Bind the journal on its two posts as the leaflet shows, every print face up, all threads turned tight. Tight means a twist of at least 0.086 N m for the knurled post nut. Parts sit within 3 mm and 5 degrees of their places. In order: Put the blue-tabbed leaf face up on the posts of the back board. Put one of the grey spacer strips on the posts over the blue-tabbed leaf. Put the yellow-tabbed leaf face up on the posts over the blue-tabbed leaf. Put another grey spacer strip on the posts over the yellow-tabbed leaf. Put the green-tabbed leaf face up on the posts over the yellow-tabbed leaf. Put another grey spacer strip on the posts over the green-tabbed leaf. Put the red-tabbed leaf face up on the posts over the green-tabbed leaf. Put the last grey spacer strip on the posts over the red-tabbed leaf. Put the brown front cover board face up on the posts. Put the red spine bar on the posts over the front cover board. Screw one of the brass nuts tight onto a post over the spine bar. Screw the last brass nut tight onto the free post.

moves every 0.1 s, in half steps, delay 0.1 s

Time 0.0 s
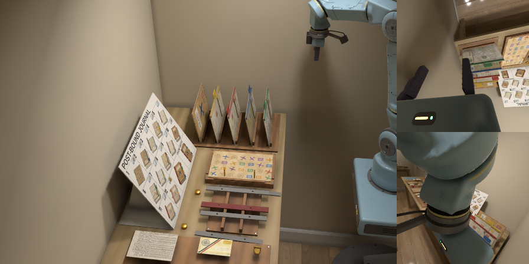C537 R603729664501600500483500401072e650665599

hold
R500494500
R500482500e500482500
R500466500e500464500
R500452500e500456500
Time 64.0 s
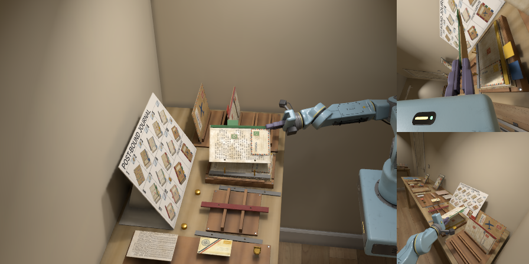C537 R551772613402506481496588547005e681774639

R509552486453512498500e510594453
R507540490465508498500e510548470
R506536494469508500500e511516486
R504532496477506500500e509506494
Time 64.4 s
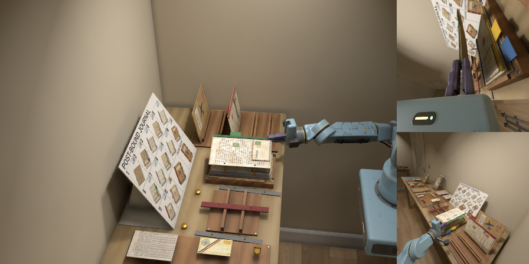C537 R553783611401501488499599515005e684795629

R503524494487502499500e504502499
R501514499494500500500e503500500
R500506500e501500499
R500500500
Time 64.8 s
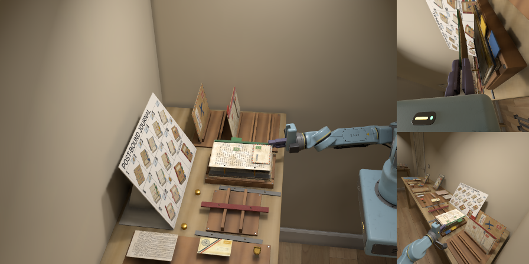C537 R554788610401500489500600506005e685796629

hold
hold
R500504500500502500500
R501510499e501502499
R501512499500502500500e501498501
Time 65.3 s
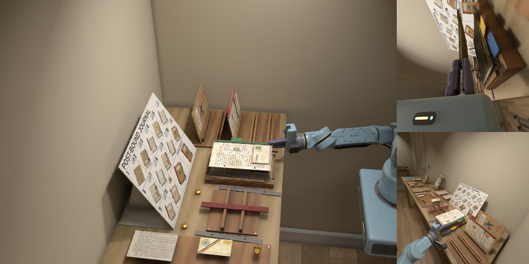C537 R554788610401501490500600506005e685797628

R500512500
R500508500
R500504500
R500502500
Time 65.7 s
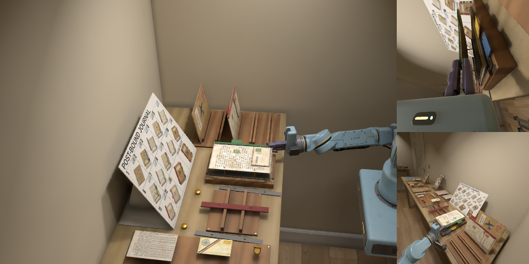C537 R554790609400501491500600506005e685797628

hold
hold
R500504500506500500500
R500508500510500499500
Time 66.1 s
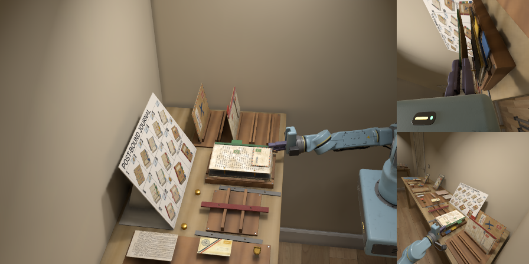C537 R554791609400501491500600506005e685797628

R500510500511500497500
R500510500513500496510
R499508499510500496508
hold
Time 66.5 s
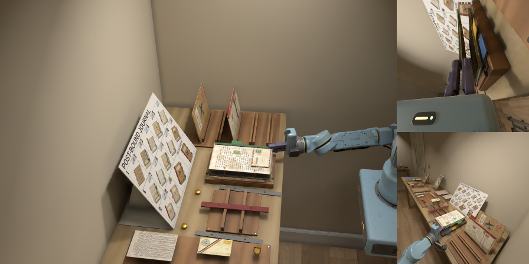C537 R554792610400502491501599513008e685796628

hold
hold
hold
R513500504
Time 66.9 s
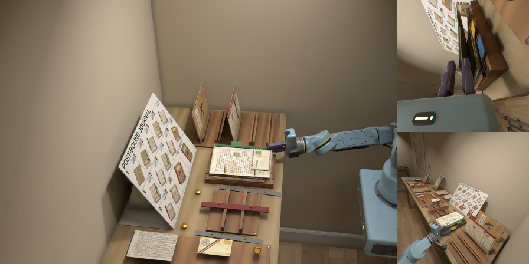C537 R554793609400504491502599515014e685796629

R524500510
R534498514
R535498516
R531488511
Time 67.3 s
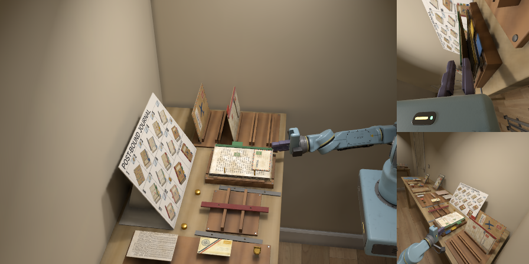C537 R559793612400504491502599515014e692793628

R520474500503494500513
R503458469516472501500
R493446436530448502500
R490448417538432502500
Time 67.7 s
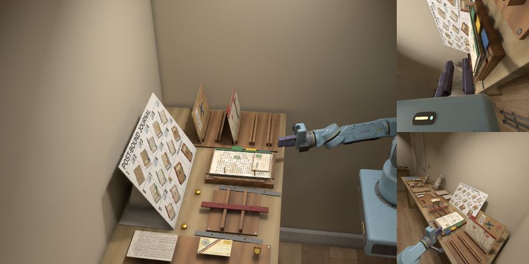C537 R562786608403504477499597523027e691774636

R495456407544424504500e416340558
R500470407548420509500e404364539
R509480410551416512500e395378525
R517490418551416514500
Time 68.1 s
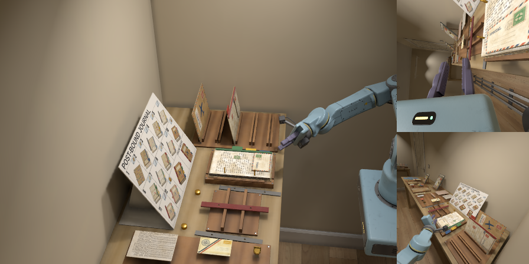C537 R562778591424515436479587545027e677750644

R522500428549416519500
R523508438548418523500e393434494
R523514449547418527500
R523518458547416530500
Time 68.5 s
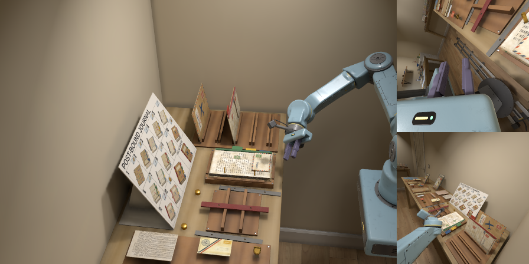C537 R567778574476541412433558545027e649727644

R517522466544416533500e397446473
R513526473542416534500e404452468
R507528482539418537500e410452463
R500526486538418538500e415448457
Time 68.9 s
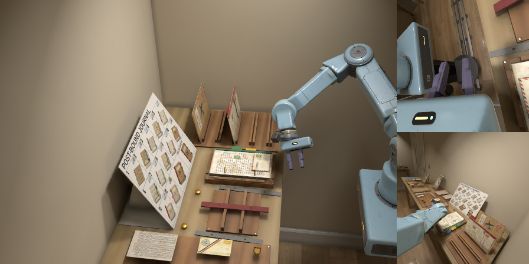C537 R571782568511564424406532513027e633718640

R493526490537418540500e420452453
R483524491534418540500e424454449
R476522490532416541500e431452445
R469518489530416541500e438454443
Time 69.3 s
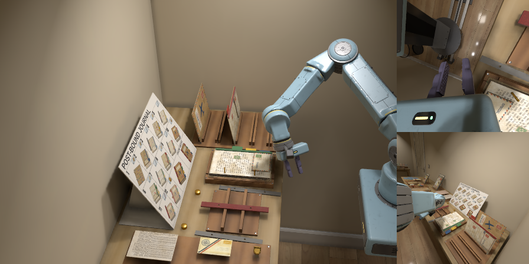C537 R569787565526587457410507458027e616708630

R462514484527418541500e445458445
R458514480525420543500e452462446
R458512477522424543500e458468446
R469516483514448528500e469484466
